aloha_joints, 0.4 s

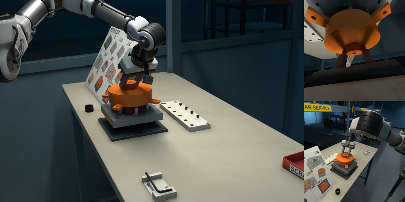R joints -59 114 102 120 -90 -105 23, 634 148 151, -11 63 -76, -98 -18 0, 43. Torso joints 674. Base. Camera 263 -946 490, 36 87 -33, 92 -39 -3
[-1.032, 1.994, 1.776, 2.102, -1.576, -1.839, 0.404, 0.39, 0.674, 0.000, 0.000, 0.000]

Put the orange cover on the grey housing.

[-1.030, 1.986, 1.786, 2.107, -1.566, -1.837, 0.396, 0.21, 0.674, 0.000, 0.000, 0.000]
